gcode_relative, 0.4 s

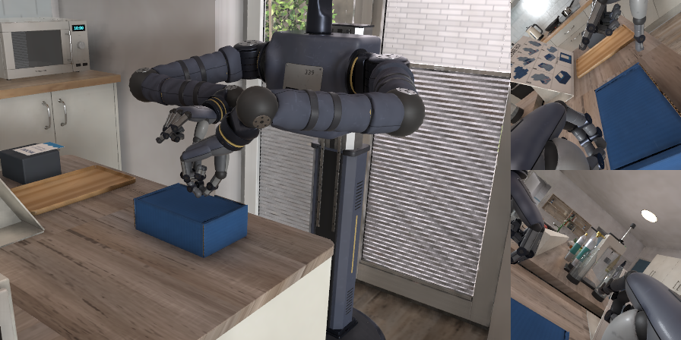R 554 -32 1035, 64 0 -77, 77 -1 64, 71, tips 15 -11 123, 16 105 124, 5 44 83, -10 40 66, -22 39 59. L 636 141 1003, 1 -8 -100, -17 98 -8, 0, tips 17 -46 119, 23 -58 123, 5 -57 121, -10 -40 61, -21 -39 55. Base. Camera 1328 833 1379, -73 -60 -32, -64 77 2

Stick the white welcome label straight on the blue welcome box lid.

T1 G91 G1 X0.0 Y0.0 Z0.0 A0.0 B0.0 C0.0 S71.7
T1 M100 (middle) -0.2 0.3 -4.1
T2 G91 G1 X0.0 Y0.0 Z0.0 A0.0 B0.0 C0.0 S9.7
T2 M100 (thumb) -2.1 15.7 5.2
T2 M100 (index) 1.2 -7.1 3.4
T2 M100 (middle) 1.0 -8.3 4.1
T2 M100 (ring) 0.2 0.2 1.6
T2 M100 (little) -0.9 -0.1 0.5
